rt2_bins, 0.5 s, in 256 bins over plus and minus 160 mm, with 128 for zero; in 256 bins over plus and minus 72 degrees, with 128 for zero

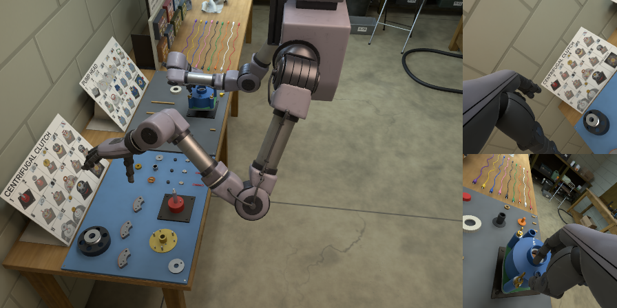R 464 -383 160, 0 -1 -100, -47 -88 0, 10, tips 15 29 124, 22 64 125, 5 44 74, -11 40 66, -27 38 59. L 525 388 409, 27 20 -94, -95 24 -21, 96, tips 15 12 123, 26 -105 124, 5 -106 125, -16 -106 122, -40 -102 103. Base. Camera 100 1090 1213, 9 -71 -70, -99 -12 0

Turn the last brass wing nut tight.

0 128 128 128 128 128 128 228 128 128 128 128 128 128 128 128 128 128 128 128 128 128 128 128 128 128 128 128 128 0 128 128 128 128 128 128 128 128 128 128 128 128 128 128 128 58 92 128
